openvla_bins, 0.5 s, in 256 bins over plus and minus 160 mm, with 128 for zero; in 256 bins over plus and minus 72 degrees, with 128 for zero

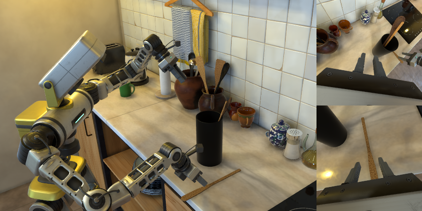R 155 280 1224, 54 57 62, 53 35 -78, 52. L 108 -119 1427, 65 75 11, -31 40 -86, 24. Camera 863, -7 -89 -44

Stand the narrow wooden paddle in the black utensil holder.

131 157 140 128 128 128 121 128 128 128 128 128 128 55
